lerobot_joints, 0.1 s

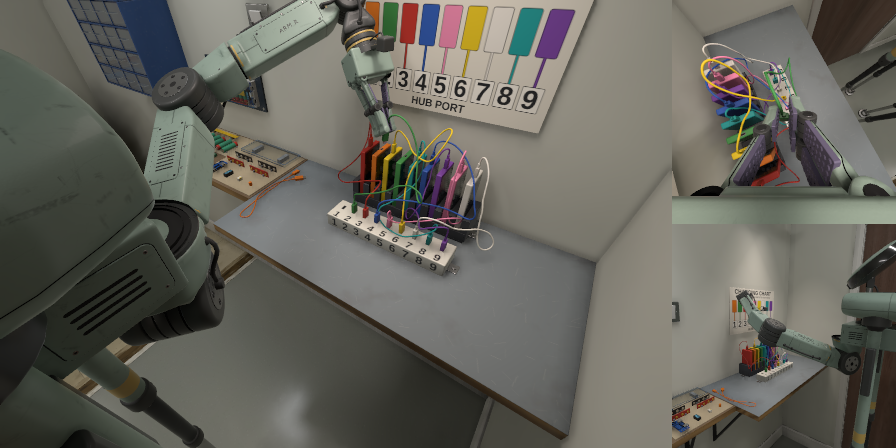R joints -51 109 73 78 -142 -102 -108, 706 -37 263, -24 -53 -81, -91 41 0, 12. Torso joints 586. Base. Camera 168 -330 534, 58 47 -66, 60 -80 -4
{"j1.pos": -51.5, "j2.pos": 109.1, "j3.pos": 73.0, "j4.pos": 77.7, "j5.pos": -142.2, "j6.pos": -101.6, "j7.pos": -108.2, "grip.pos": 10, "t1.pos": 585.5, "forward.pos": 0.0, "left.pos": 0.0, "turn_left.pos": 0.0}

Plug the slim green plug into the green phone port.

{"j1.pos": -49.5, "j2.pos": 107.7, "j3.pos": 71.4, "j4.pos": 74.2, "j5.pos": -138.7, "j6.pos": -94.6, "j7.pos": -120.0, "grip.pos": 2, "t1.pos": 584.8, "forward.pos": -0.1, "left.pos": 0.0, "turn_left.pos": 0.0}
